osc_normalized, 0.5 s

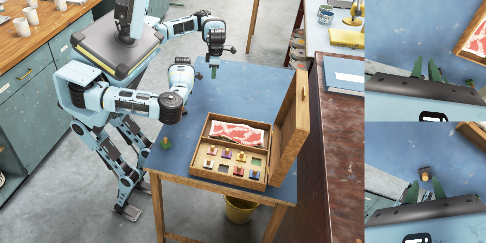R 308 133 84, 0 0 -100, 75 -66 0, 34. L 415 278 177, 0 0 -100, 26 -97 0, 16. Base. Camera 774 -923 996, -30 68 -67, 91 41 0

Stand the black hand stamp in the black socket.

[-0.004, 0.004, -0.272, -0.004, -0.001, 0.002, 0.38, 0.000, 0.000, 0.000, 0.000, 0.000, 0.000, 0.70, 0.000, 0.000, 0.000]
